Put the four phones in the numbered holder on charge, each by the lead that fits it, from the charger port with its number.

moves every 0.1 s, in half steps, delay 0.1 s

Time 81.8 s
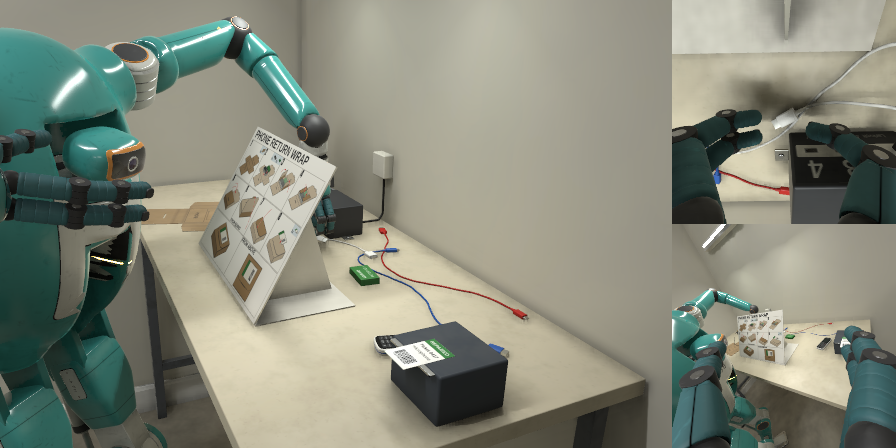C519 R441533387554509584580527446127t500425646i512574647m488574647e370583369 L492615581506600503463500593044t500531630i512470631m488470631e441511612

L500500500
L500502500500502500500t500499500i500501500m500501500
L500510502503512503500t500499500
L499518504505522503500
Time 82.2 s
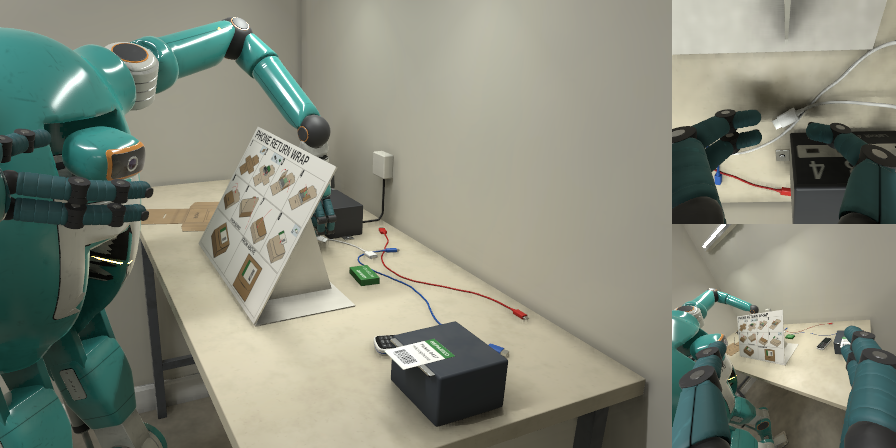C519 R441533387554509584580527446127t500425646i512574647m488574647e370583369 L492615581506600503465499594043t500531630i512470631m488470631e441511612

L501522504505520503500
L499520504503512503500
L498518502502506500500
L500514500
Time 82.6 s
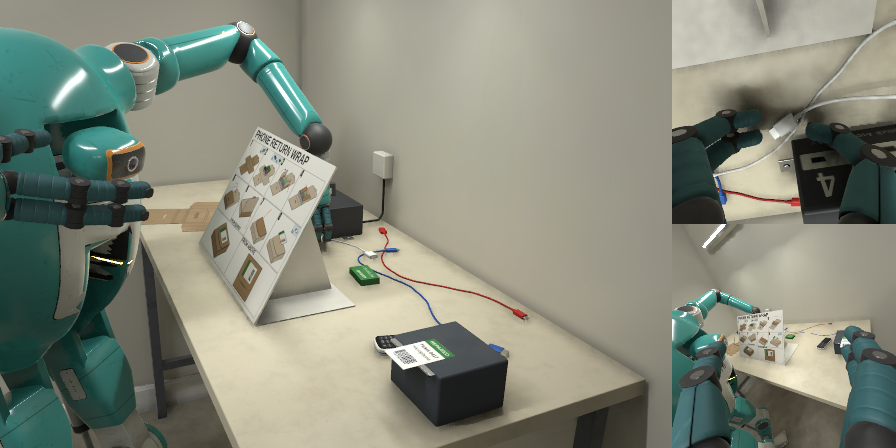C519 R441533387554509584580527446127t500425646i512574647m488574647e370583369 L492620582504600506477495597043t500530630i512471631m488471631e444513610

L500508500
L500504500
hold
Lt500495500i500505500m500504500
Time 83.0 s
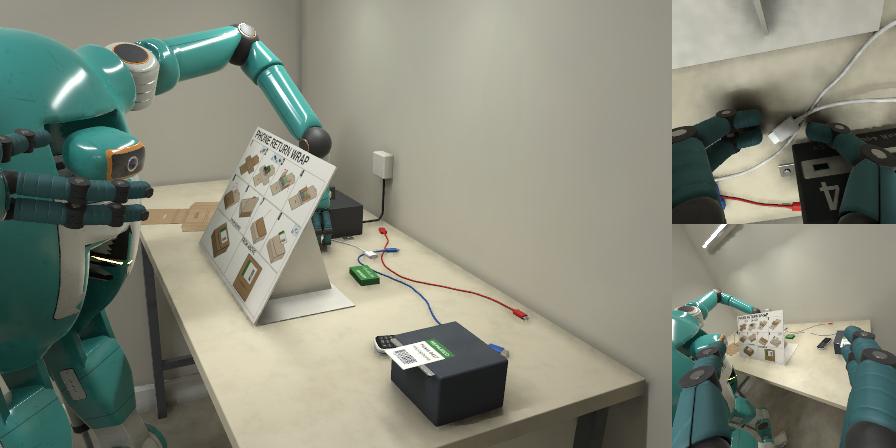C519 R441533387554509584580527446127t500425646i512574647m488574647e370583369 L492622582505600506477495597043t500530630i512471631m488471631e444514610

Lm500505500
Li500505500m500505500
Lt500497500i500505500m500505500
Li500505500m500505500
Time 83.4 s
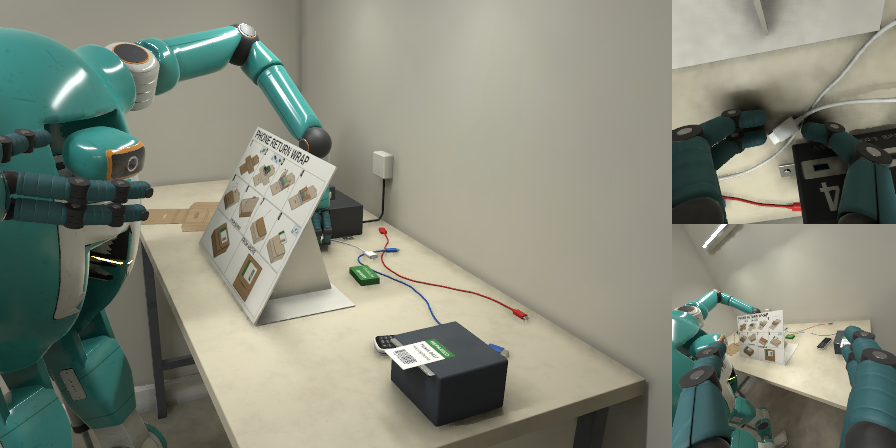C519 R441533387554509584580527446127t500425646i512574647m488574647e370583369 L492622582505600506477495597033t500526630i512476631m488476631e444514610

Lt500498500i500505500m500505500
Lt500497500i500505500m500505500
Lt500496500i500505500m500505500
Lt500496500i500505500m500505500
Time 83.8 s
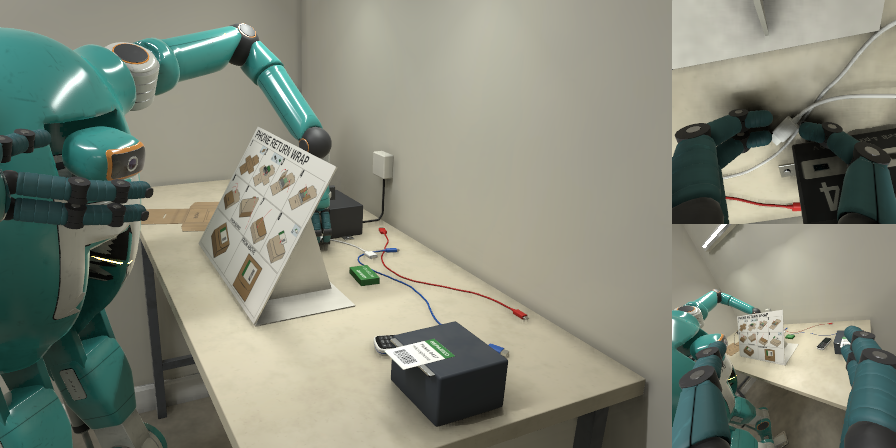C519 R441533387554509584580527446127t500425646i512574647m488574647e370583369 L492622582505600506477495597024t500523630i512482631m488481631e444514610

Lt500496500i500505500m500505500
Lt500496500i500505500m500505500
Lt500499500i500505500m500501500
Lt500501499i500505500m500499500
